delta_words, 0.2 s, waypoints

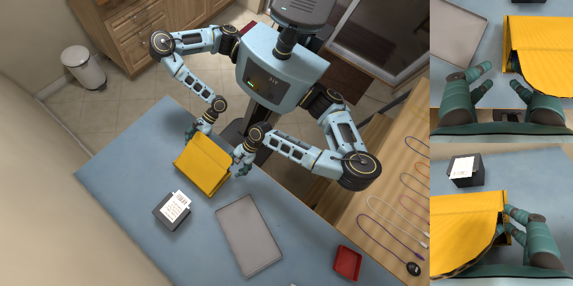R -79 844 336, -54 58 -60, -71 6 70, 0, tips 19 -3 127, 19 9 130, -19 13 130, -19 1 128. L 113 830 222, -32 87 -38, -76 1 65, 30, tips 19 23 131, 19 -23 131, -19 -23 131, -19 23 131. Base. Camera 963, 3 93 38, 100 -3 0

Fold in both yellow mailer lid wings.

R down 2 near 1 tipaway 0t500520486i500462473m500462473r500531472 L right 37 up 4 near 31 tipaway 8 tipright 6 close 1t500500500i500499500m500499500r500500500 B500500500
